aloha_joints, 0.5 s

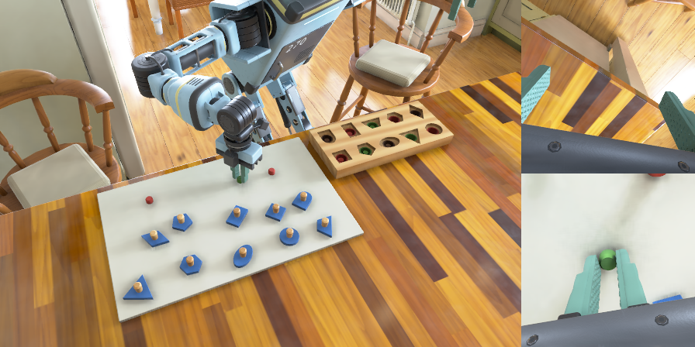R joints 131 93 -98 104 -89 95 -93, 384 -555 36, 0 0 -100, 97 24 0, 17. L joints 151 49 -96 93 113 -108 47, 487 291 246, 0 0 -100, 0 100 0, 110. Torso joints 395. Base. Camera 951 -1018 853, -49 46 -74, 69 73 0
[2.638, 0.851, -1.670, 1.624, 1.978, -1.885, 0.817, 1.00, 2.286, 1.624, -1.711, 1.821, -1.561, 1.662, -1.617, 0.16, 0.395, 0.000, 0.000, 0.000]

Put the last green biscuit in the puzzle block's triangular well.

[2.638, 0.851, -1.670, 1.622, 1.978, -1.885, 0.816, 1.00, 2.312, 1.516, -1.614, 1.853, -1.498, 1.770, -1.512, 0.14, 0.395, 0.000, 0.000, 0.000]
